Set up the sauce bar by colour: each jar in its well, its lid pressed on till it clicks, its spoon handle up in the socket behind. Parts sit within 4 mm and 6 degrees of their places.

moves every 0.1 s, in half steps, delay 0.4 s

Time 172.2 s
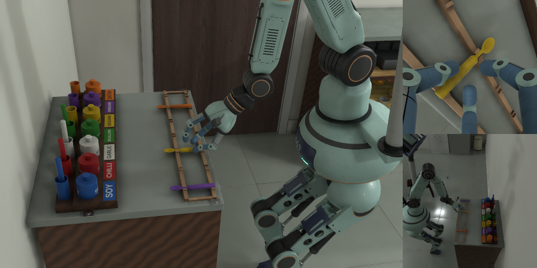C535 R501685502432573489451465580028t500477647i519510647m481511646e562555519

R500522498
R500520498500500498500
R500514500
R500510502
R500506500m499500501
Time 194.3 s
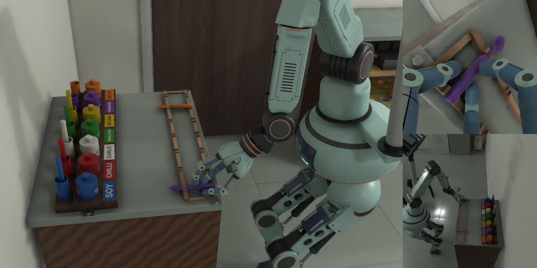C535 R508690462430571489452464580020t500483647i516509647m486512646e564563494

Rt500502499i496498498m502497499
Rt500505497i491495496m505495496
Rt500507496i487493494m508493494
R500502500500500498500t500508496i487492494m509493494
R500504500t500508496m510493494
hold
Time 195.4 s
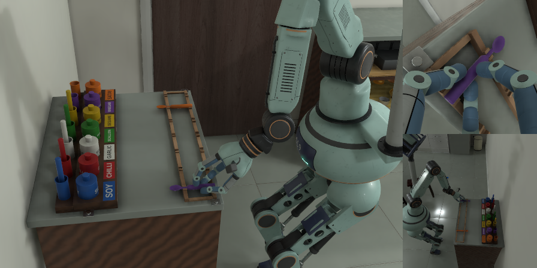C535 R508690462430570489452465580014t500487647i515508647m489508646e564563494

R430440517506492500500m507494496
R404438525508486502500i499500499m506494496
R392442533510484504500i497499499m506493496
R388448539512482504500t500507496i496498498m507492495
R392454543516480506500t500506497i497499499m506492496
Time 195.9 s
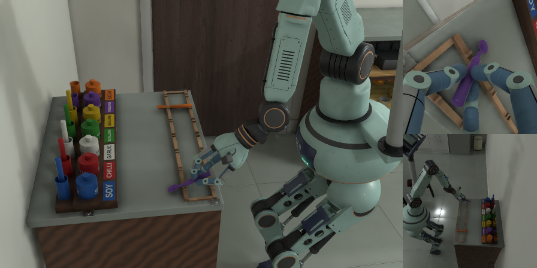C535 R502680463431571489450464578009t500487646i510505645m489508646e566557504

R392454547518478508500i498499499m505492496
R397454551518476510500
R399454557520474512500
R401454561522472512500
R403454567526472512500
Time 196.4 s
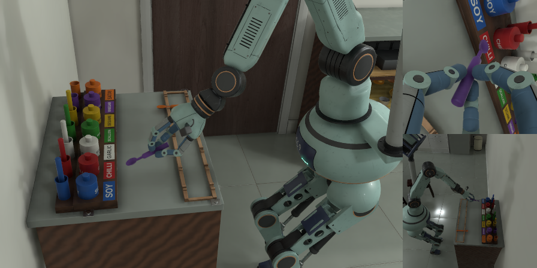C535 R472666474430570485439453564010t500487646i510506645m489508646e562556514

R407454573530470512500
R413456573534466512500
R417456579538462512500t500508496i497499499m506491495
R423458581540462512500t499509495i496498498m507490494
R429460583542460512500m508489494
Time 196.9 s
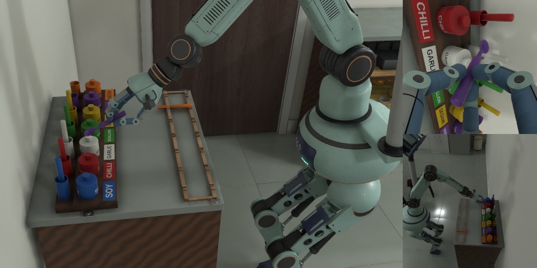C535 R442652493428567482431434530010t500487646i510506645m489508646e555559522

R435466585546456510500
R443468585550454507500t499509496i497498499
R451474581554454505500
R459482574554452503500
R465488568554452501500
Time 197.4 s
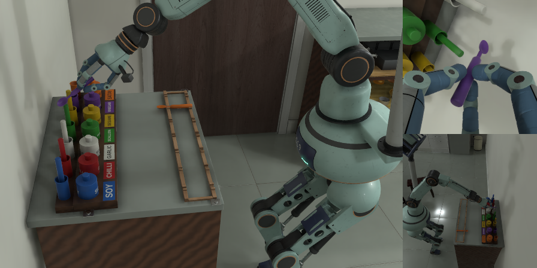C535 R422641515429568481437427475009t500487646i510506645m489507646e546565531

R473494562556452499500
R479500554556452497500t499509495i498499499m508489494
R480506548556450493500
R484510538556452491500
R488518530556452489500
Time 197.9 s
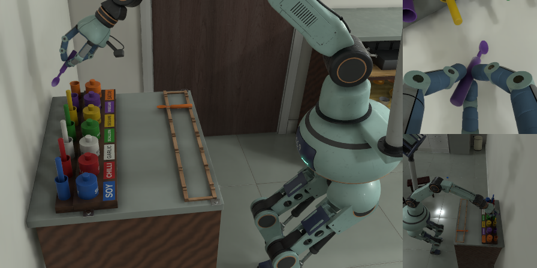C535 R411637535436575486463454419009t500487646i510505645m489507646e537575538

R490526522552452487500
R492538516548456488500
R492546510542462490500
R496546502528476494500
R498540500514488496500
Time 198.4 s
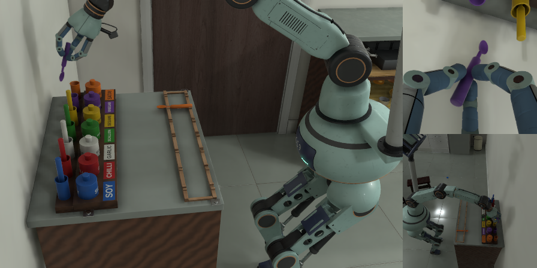C535 R408640545445584499501499400009t500487646i510505645m489507646e528588540

R500524500t499507497i501500500m505493496
Rt499507497
Rt499507497
Rt499508496i499500500m506492496
hold
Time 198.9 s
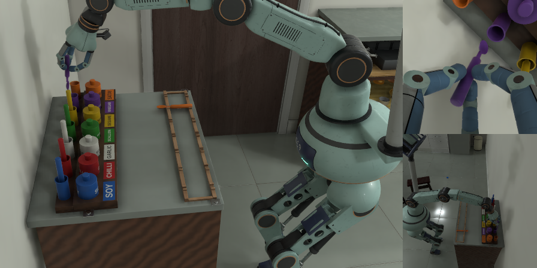C535 R407651548451587509527525407009t500487646i510505645m489507646e525596538

R504500500 B502500500
R512500502 B506500500
R518500504 B509500500
R520502504 B511500500
R524500504 B513500500
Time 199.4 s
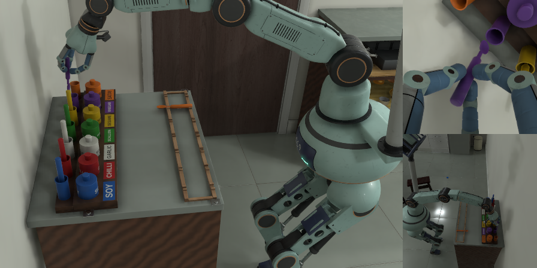C535 R407651548451587509527525407010t500487646i511506645m489507646e525595538

R524500504 B513500500
R520500504 B511499500
R516500504 B508499500
R510498502 B504500500
R506500500
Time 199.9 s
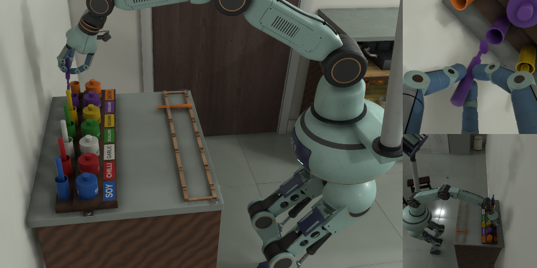C535 R407651547451586509526525407010t500487646i511506645m489507646e524585537

hold
hold
hold
hold
hold
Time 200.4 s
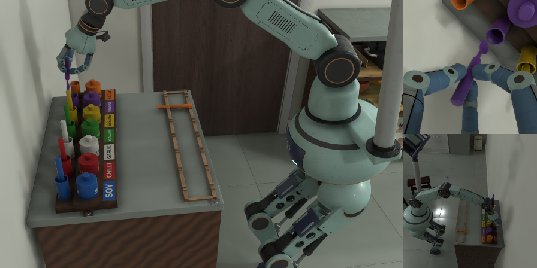C535 R407651547451587509526525407010t500487646i511506645m489507646e523582536

R500504500498500494500
R502510500498500488500
R502514500498500486500
R502514500498500488500
R502524502498500490500
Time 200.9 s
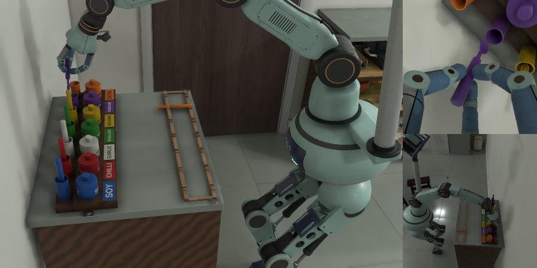C535 R407652547452587509527524407010t500487646i511506645m489507646e523583537

R502534502
R500540500
R500540498498500500500
R500534498
R500530500498500500500
